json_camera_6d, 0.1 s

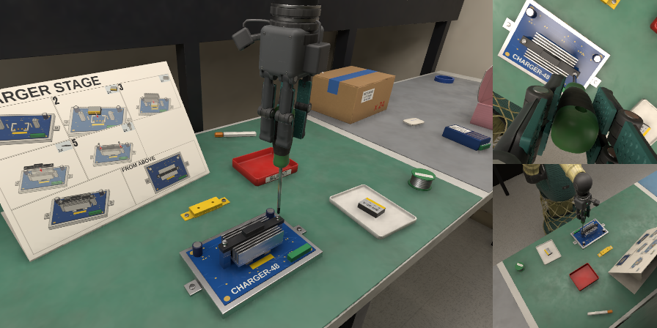R 57 -56 481, -3 86 51, 60 -39 70, 31. Base. Camera 440, 3 -86 -51
{"arm": {"position": [0.057, -0.056, 0.481], "rotation": [-0.799, -0.330, 0.502, 0.600, -0.393, 0.697], "gripper": 0.031}, "base": [0.000, 0.000, 0.000]}

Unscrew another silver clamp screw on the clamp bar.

{"arm": {"position": [0.057, -0.056, 0.481], "rotation": [-0.762, -0.351, 0.544, 0.646, -0.371, 0.667], "gripper": 0.000}, "base": [0.000, 0.000, 0.000]}
